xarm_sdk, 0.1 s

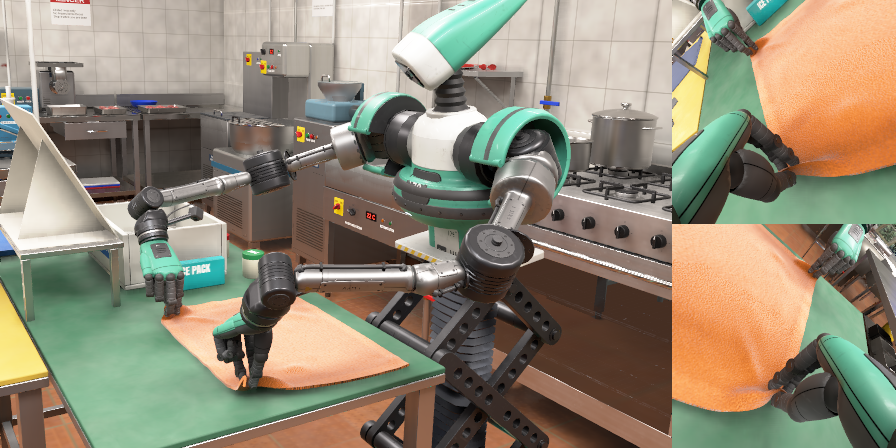R 590 -182 28, 0 0 -100, 4 100 0, 0, tips 14 37 125, 25 49 125, 5 51 125, -10 41 58, -22 41 53. L 583 166 29, -1 0 -100, -6 100 1, 1, tips 12 -34 125, 24 -49 125, 6 -52 126, -10 -43 56, -22 -42 51. Base. Camera 1044 1118 548, -53 -82 -24, -84 54 3
right.set_servo_cartesian([590.0, -181.9, 28.0, 179.9, -0.2, 177.8])
right.set_gripper_position(0)
right.move_thumb(13.8, 37.0, 125.2)
right.move_index(24.8, 49.0, 125.4)
right.move_middle(5.2, 50.6, 125.0)
right.move_ring(-10.0, 40.6, 58.2)
right.move_little(-21.7, 40.8, 53.0)
left.set_servo_cartesian([583.5, 166.5, 28.6, 179.7, -0.4, -176.8])
left.set_gripper_position(9)
left.move_thumb(11.8, -34.4, 124.8)
left.move_index(23.8, -48.9, 125.3)
left.move_middle(5.9, -51.9, 125.7)
left.move_ring(-10.2, -43.4, 55.8)
left.move_little(-22.0, -41.9, 50.8)
base.move(0.0, 0.0, 0.0)

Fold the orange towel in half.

right.set_servo_cartesian([585.4, -182.1, 69.2, 179.9, -0.2, 178.1])
right.move_thumb(19.9, 74.5, 106.5)
right.move_index(18.7, 33.3, 118.0)
right.move_middle(4.6, 35.1, 116.1)
right.move_ring(-10.1, 41.2, 57.0)
right.move_little(-21.7, 41.9, 51.0)
left.set_servo_cartesian([579.7, 167.5, 69.5, 179.7, -0.3, -176.8])
left.set_gripper_position(0)
left.move_thumb(19.1, -71.6, 106.8)
left.move_index(17.9, -31.1, 116.4)
left.move_middle(4.7, -34.2, 115.3)
left.move_ring(-10.3, -43.7, 55.6)
left.move_little(-21.6, -41.9, 50.7)
